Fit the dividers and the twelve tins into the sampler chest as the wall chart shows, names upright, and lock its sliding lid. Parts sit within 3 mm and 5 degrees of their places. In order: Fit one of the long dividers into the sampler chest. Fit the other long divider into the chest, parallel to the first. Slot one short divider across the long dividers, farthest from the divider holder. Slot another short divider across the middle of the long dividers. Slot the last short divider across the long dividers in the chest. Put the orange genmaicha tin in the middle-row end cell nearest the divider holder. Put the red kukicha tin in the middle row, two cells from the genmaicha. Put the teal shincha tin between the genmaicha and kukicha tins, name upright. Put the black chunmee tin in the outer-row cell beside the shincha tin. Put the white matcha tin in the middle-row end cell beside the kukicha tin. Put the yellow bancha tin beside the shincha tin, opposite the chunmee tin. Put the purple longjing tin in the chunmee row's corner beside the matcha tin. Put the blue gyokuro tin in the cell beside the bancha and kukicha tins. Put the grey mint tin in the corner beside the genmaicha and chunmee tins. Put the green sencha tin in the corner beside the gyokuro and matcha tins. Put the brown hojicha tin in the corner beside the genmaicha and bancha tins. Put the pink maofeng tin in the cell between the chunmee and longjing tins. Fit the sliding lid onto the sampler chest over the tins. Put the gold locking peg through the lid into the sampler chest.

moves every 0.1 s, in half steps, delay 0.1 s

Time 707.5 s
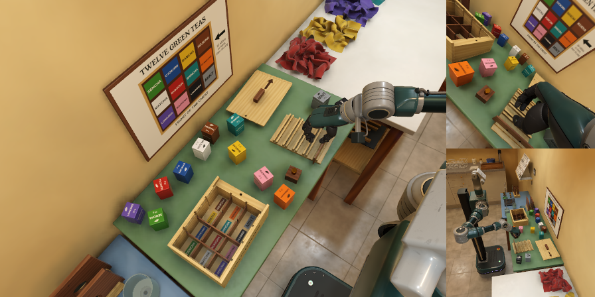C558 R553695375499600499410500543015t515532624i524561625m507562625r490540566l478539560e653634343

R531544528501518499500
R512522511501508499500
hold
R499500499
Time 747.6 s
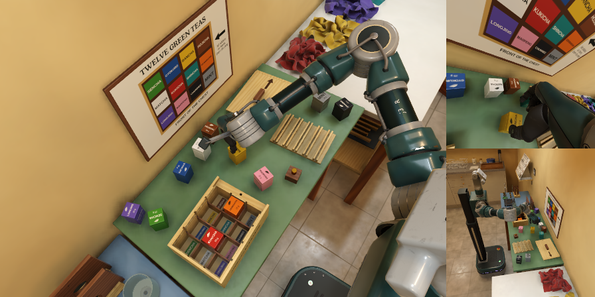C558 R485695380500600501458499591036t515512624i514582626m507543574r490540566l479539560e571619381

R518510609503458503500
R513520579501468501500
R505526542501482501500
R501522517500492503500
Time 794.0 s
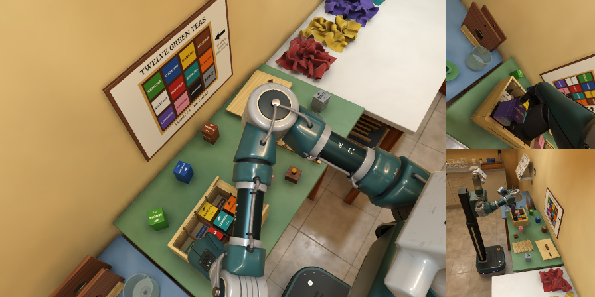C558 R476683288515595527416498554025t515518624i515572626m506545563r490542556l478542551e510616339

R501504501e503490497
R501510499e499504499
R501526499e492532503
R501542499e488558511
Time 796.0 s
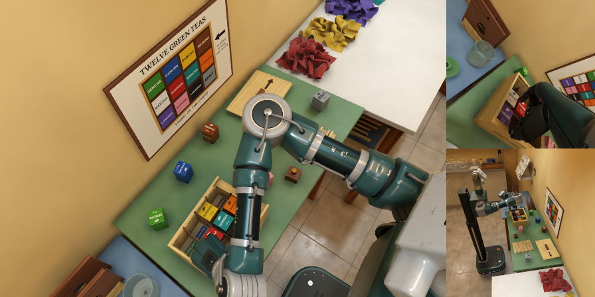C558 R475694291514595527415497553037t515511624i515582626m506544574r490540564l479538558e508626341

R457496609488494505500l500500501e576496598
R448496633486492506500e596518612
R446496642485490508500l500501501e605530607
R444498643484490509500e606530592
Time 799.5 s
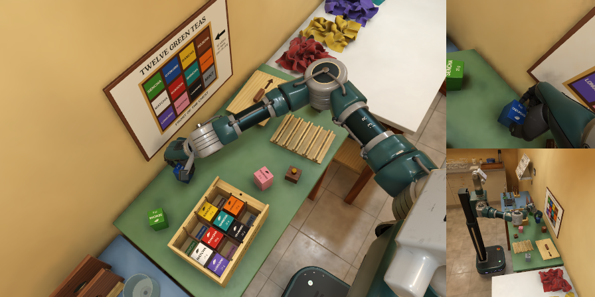C558 R447707361498600501408498539029t515516624i515577626m506544574r491540566l479539559e547640378

Rt500504500i500494500
Rt500499500i500498499
Rt501504500i501494499m500500499
Rt501509499i501490498m500500497r500500497l500500498
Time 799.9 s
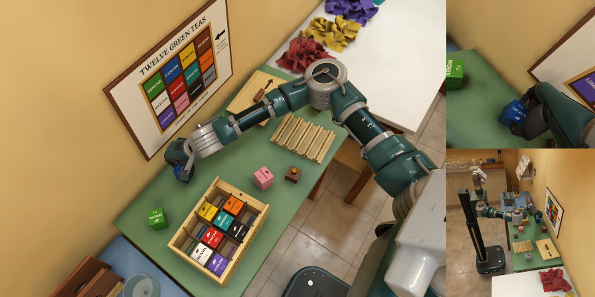C558 R447708361498600501408498539027t515516624i515573625m506544574r491540566l479539559e547640378

Rt501513498i501489498
Rm500500497r500500497l501500497
Rt500513498i501488498m500500497r500500497
R501492496500498500500m500500497l501501498
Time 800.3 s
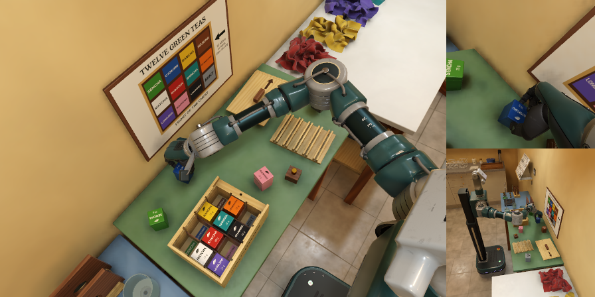C558 R447708361498600501408498539025t515518624i515572625m506544570r491540562l479539557e547640377

R502482494500494500500m500500497r499500497l500500498
R504454487500482500500
R509422475501462499500t501512498m500500497r500501497l500500498e519460506
R511398464501440499500e526452507
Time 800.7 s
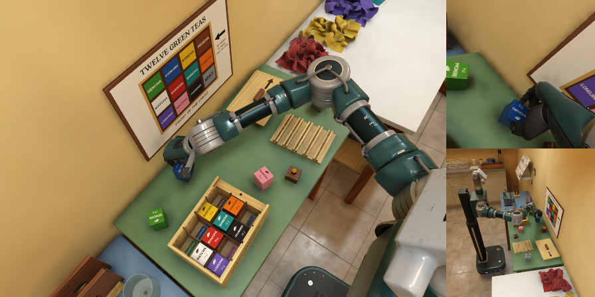C558 R447702360498600500405498532025t515518624i515572626m506544567r490540559l479540554e549639378

R516396452501422499500m500500497r500501498l500501498e524462506
R517420445501408499500e513490504
R518454444501400499500e497514500
R518482444499398499500m500501499r500501499l500501499e480532495
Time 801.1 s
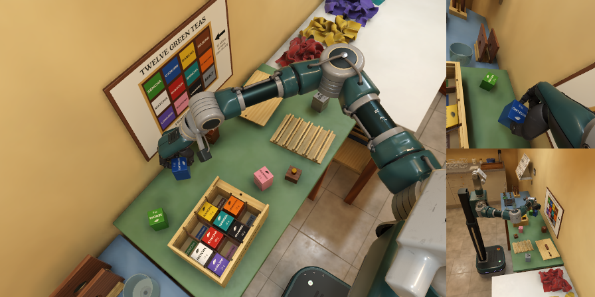C558 R450684351499600501403499477025t515518624i515572626m506544564r490541557l478541552e553631379

R518496441499398499500
R519500439499400499500
R518502438499398499500
R519500439499398499500e429524466
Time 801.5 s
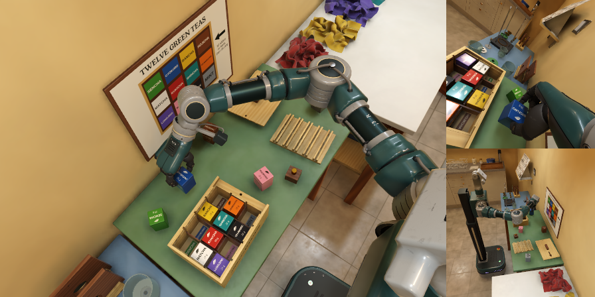C558 R454683340499600501440500420025t515518624i515572626m506545563r490542556l478541551e547637377

R519502439499398499500e425512458
R519502439499400499500e421504451
R519502439499400499500
R519500439501400499500
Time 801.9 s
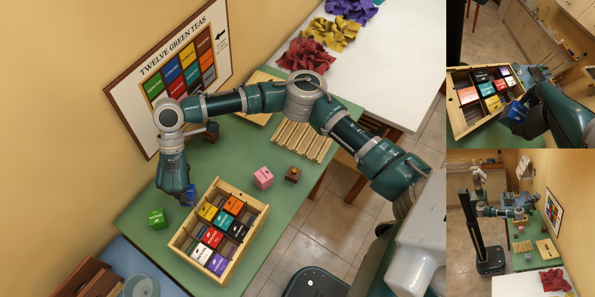C558 R457683328500600499506499400025t515518624i515572626m506545563r490542556l478541551e533640370

R519502439501400499500
R518502444500406500500
R516502452499416499500
R512500462501436499500
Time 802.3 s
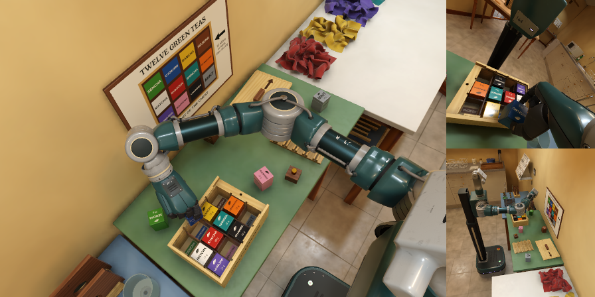C558 R460683317500600498567498425025t515518624i515572626m506545563r490542556l478541551e519641357

R509500475501460499500
R505500486500480500500
R502502494500492500500
hold
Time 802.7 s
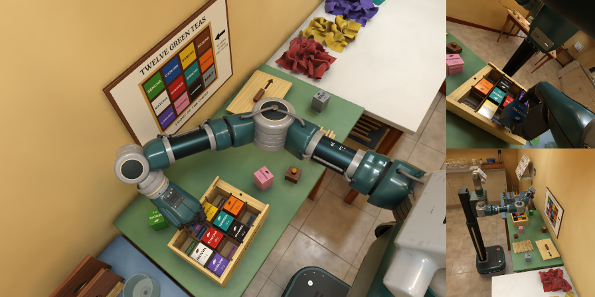C558 R462683313501600498584498445025t515518624i515572626m506545563r490542556l478541551e513641351

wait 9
R503500497
hold
R501500499
hold
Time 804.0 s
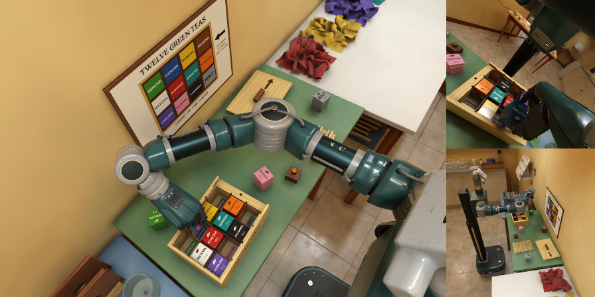C558 R462683313502600499584498445025t515518624i515572626m506545563r490542556l478541551e513642351

hold
hold
R503498497
hold
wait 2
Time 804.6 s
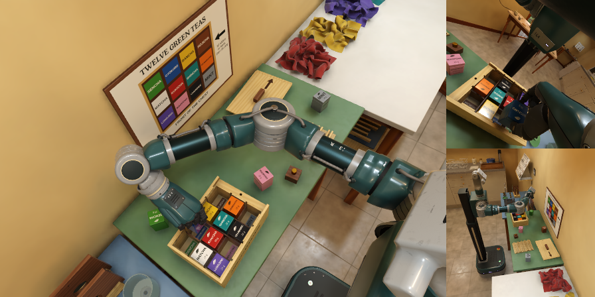C558 R462683313502600499584498445025t515518624i515572626m506545563r490542556l478541551e513642351

R501504496501500499500
R501512496503500497500e494494495
R502530494503500497500e496492496
R501542496e497494497
R501550496e496504496
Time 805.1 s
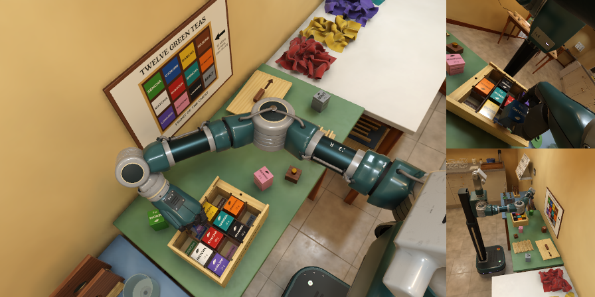C558 R462686313503600500584497445025t515518624i515572626m506545563r490542556l478541551e513641351

R500548497t500509498i501491498r500501500e500510497
R501536499t500503500i500497500
R501522499t500499500i500501500r500499500
Rt500499500i500501500r500499500
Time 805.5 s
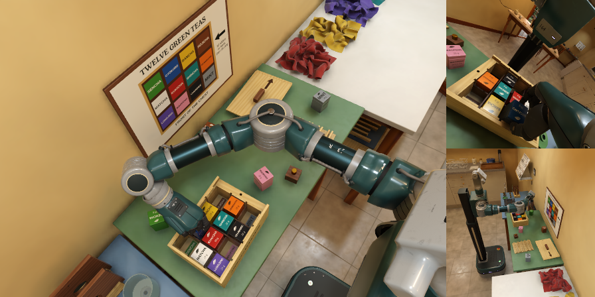C558 R462695313503600500584497446026t515517624i515572626m506545563r490543556l478541551e513642350

Rt500498500i500502500
Rt500498500i500502500
Rt500495500i500507500m500500502r500500501l500499501
Rt500494500i500507500m500499506r500498503l501498503
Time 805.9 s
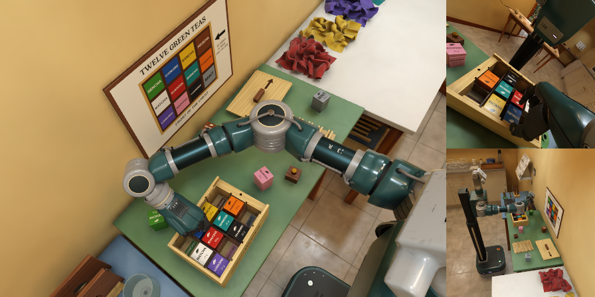C558 R462697313503600500584497445029t515515624i515575626m506545563r491542556l478541551e513643350

Rt500496500r500499506l501498505
Rt501500500m500500506r500499504l500500504
R503494500500502500500t500501500m500500506l500500502
R507480504t500501500r500500502l500500502
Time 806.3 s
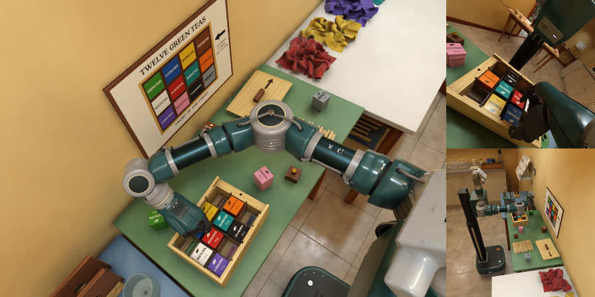C558 R462697313503600500584497445037t515511624i515581626m506544569r491540561l479539556e513643350

R518472516500508500500
R536474538501518501500r500500502l500500502
R557484562501530501500r499500502l500500502e572492578
R579490586500540500500e605494596
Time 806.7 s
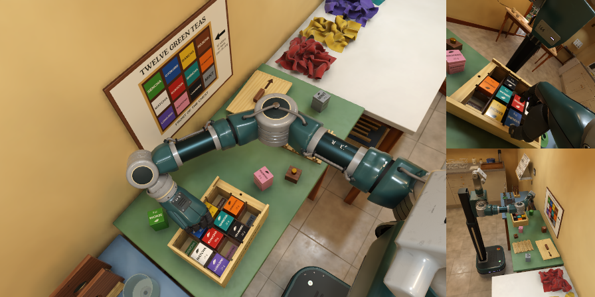C558 R466693317503600500580498440036t515512624i515582626m506544574r491540563l478539558e517641356

R594496599500546500500r500500502e625498598
R598498606500550500500e640502590
R601500606500550500500r500500501l501500500e646502574
R601500606500550500500e651502557
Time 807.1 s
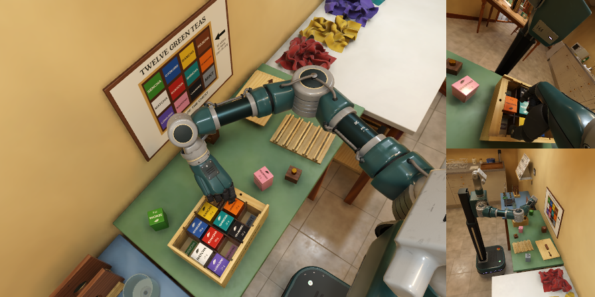C558 R483691336502600500559499419036t515512624i515582626m506544574r490540566l478539559e542640375

R601500606501550499500e651502541
R600500608501550499500e646502526
R600500608500550500500e641502513
R600498608501550501500e636500501
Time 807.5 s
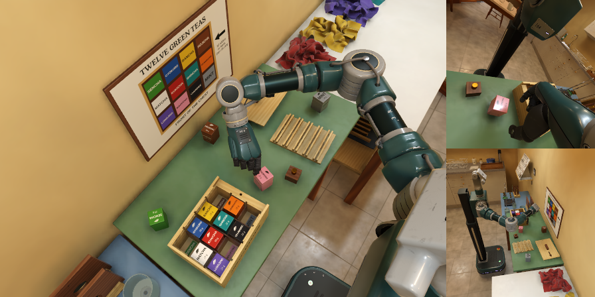C558 R503692358501600499527499404036t515512624i515582626m506544574r490540566l479539559e572640384

R600498608501550501500e626500491
R600498608500550500500e614500484
R600500608500550500500e601502477
R600500605500550500500e588502477
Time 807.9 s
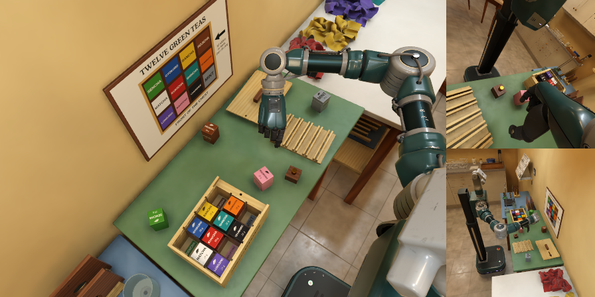C558 R523692380500600499492499400036t515512624i515582626m506544574r490540566l479539559e598640382

R600498605500550500500e575500476
R601498606500550500500
R600500605500550500500
R598504603500550500500
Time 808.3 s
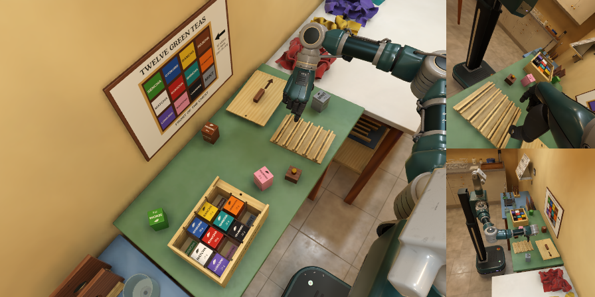C558 R543692402499600498458498409036t515512624i515582626m506544574r490540566l479539559e614640377

R589514595500544500500
R574534579501536499500
R553544555501526499500
R530538529501516499500
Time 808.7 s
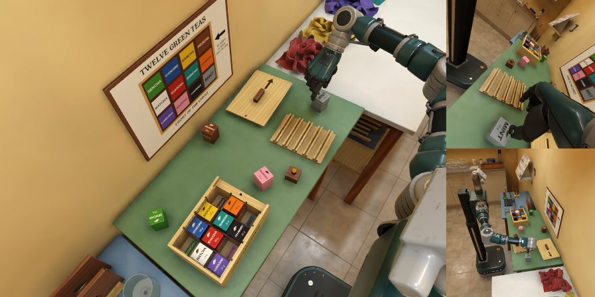C558 R562695422498600498432497427036t515512624i515582626m506544574r490540566l479539559e619641375

R512522511503508500500
R503510500
R501502499
hold
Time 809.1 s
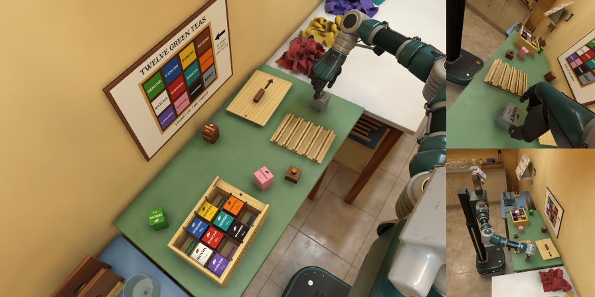C558 R566701426498600499426498433036t515512624i515582626m506544574r490540566l479539559e619642375

R500498497
hold
hold
hold
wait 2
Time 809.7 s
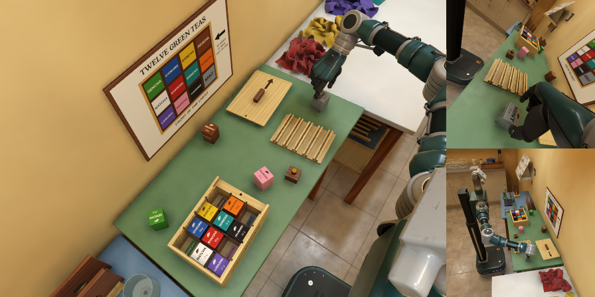C558 R566701426498600499426498432036t515512624i515582626m506544574r490540566l479539559e619642375

R498498496
hold
R498496496
hold
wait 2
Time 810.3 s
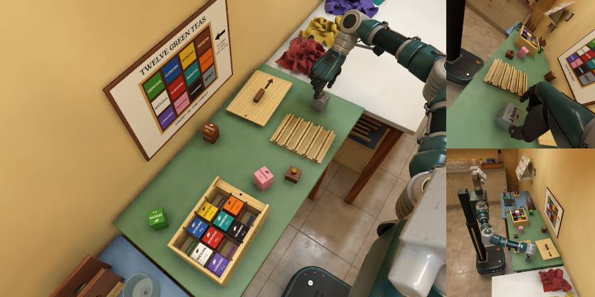C558 R565701426498600499426498432036t515512624i515582626m506544574r490540566l479539559e619642375

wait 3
R501504496
R501510496
R501522496
R500530497t500503500i500497500
R500526497t500505500i500495500
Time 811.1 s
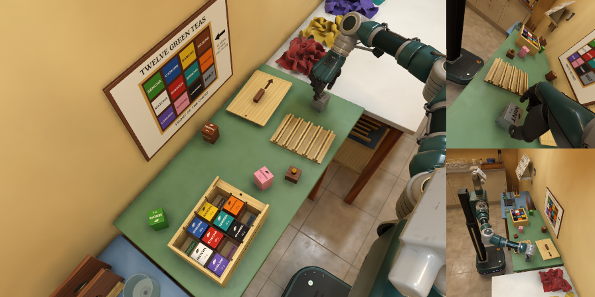C558 R566703426499600499426498432036t515512624i515582626m506544574r490540566l479539559e619642375

R500516497
R500506497500500500500t500504500i500494500
Rt500504500i500493500
Rt500504500i500493500
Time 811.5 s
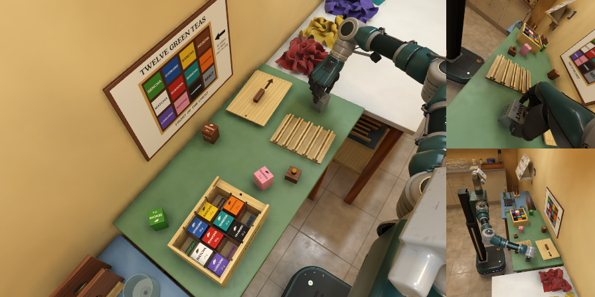C558 R566707426498600499426498432028t515516624i515576626m506544574r490540566l479539559e618643376

Rt501500500i500497499
Rt500505499i501493498r500500499
Rt501510499i502490498m500500497r500500497l500500497
Rt501513498i502488498
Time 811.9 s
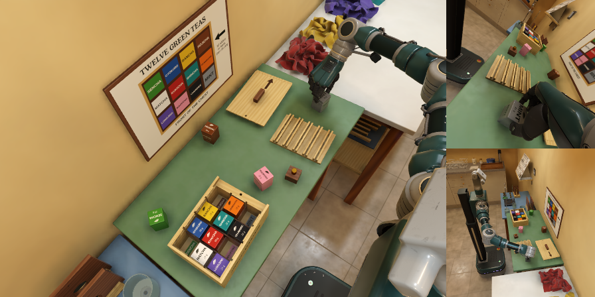C558 R566707426499600499426498432026t515517624i515572625m506544574r490540566l479539559e618643376

Ri501489498m500500497r500500497
Ri501488498m500500497r500500497l501501498
R498492493m500500497l501501498
R495482488m500500497r500500497l501501498
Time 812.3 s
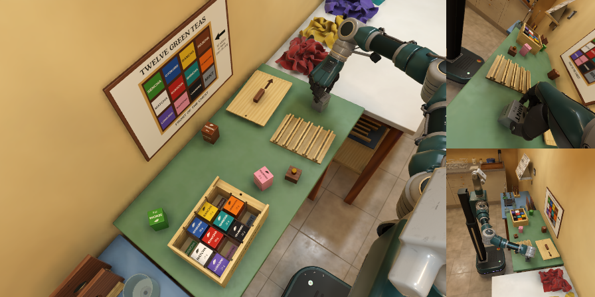C558 R566707426499600499426498432025t515518624i515572625m506544570r490540562l479540556e618643376

R486454471500498500500m500500497l500500498
R470420449500496500500m500500497r500501497l500500498
R453398421500494500500
R437398396500494500500m500501497r500501498l500501498
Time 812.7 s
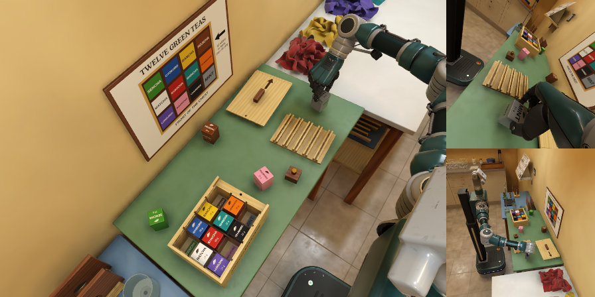C558 R562699421499600498427498431025t515518624i515572626m506544566r490540559l479540553e622641374

R426424378500492500500
R420456373499492501500
R419484371497492500500r499501499
R417496370497492500500
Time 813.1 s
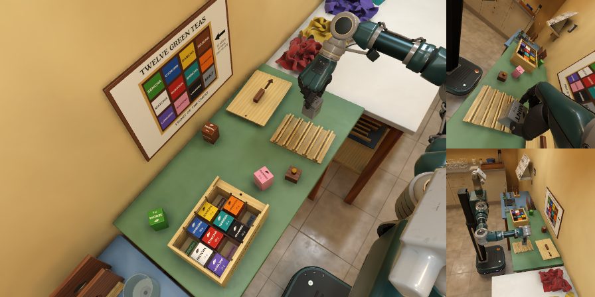C558 R548684399499600500431499428025t515518624i515572626m507545563r490541557l478541551e627640371

R416500369497490500500
R419500369499490501500r500502499
R419500369499492501500
R416500369499492501500
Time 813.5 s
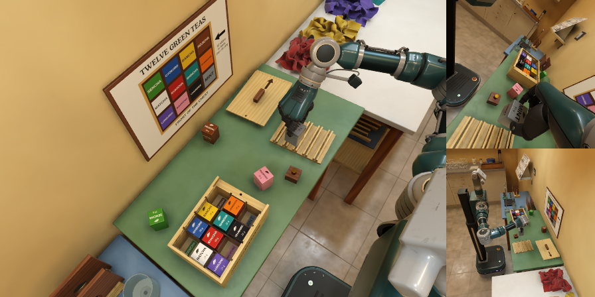C558 R532683373499600499436499424025t515518624i515572626m507545563r490542556l478542551e623640373

R416500369499492501500
R416502369499490501500
R419500369499492501500
R420500370497492500500
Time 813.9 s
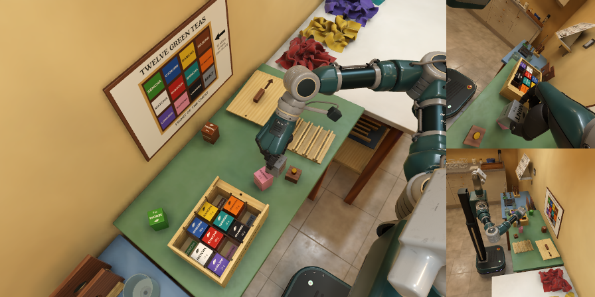C558 R516683348499600499440499420025t515518624i515572626m507545563r490543556l478542551e608642380

R428498382499492501500
R439500403499492501500
R458500430
R476502460
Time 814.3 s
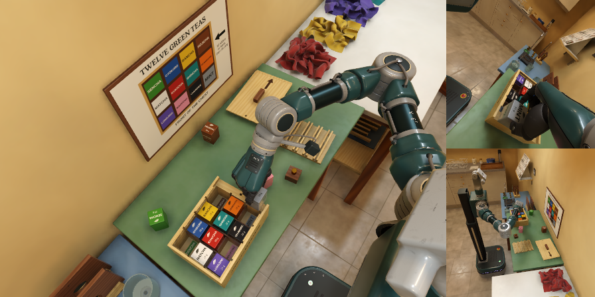C558 R501683325499600499445498417025t515518624i515572626m507545563r490543556l478542551e584645384

R490500481
hold
hold
Re506436500
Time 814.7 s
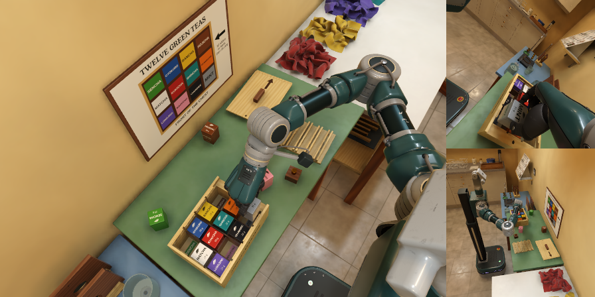C558 R498683320499600498445498416025t515518624i515572626m507545563r490543556l478542551e578645384

Re506436500
hold
hold
Re504436501
Re504436501
Re504436501
Re504436501
Re504436501
Re504436501
hold
R501500499
hold
hold
Re504436501
Re504436501
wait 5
R498504496503500500500
R498510493
